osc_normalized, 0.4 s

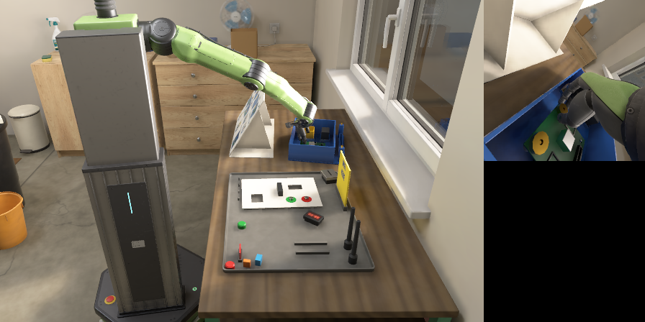R 170 -720 44, 10 -22 -97, 99 -3 11, 17, tips 13 31 124, 24 63 126, 6 63 124, -10 40 64. Base. Camera -1334 -242 825, 86 -12 -49, -15 -99 -2

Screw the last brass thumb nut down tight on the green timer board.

[0.003, -0.009, 0.010, 0.196, -0.023, -0.323, 0.98, 0.004, -0.001, -0.001, 0.000, -0.002, -0.003, 0.001, 0.004, 0.000, 0.000, 0.000, -0.016, 0.000, 0.000, 0.000]
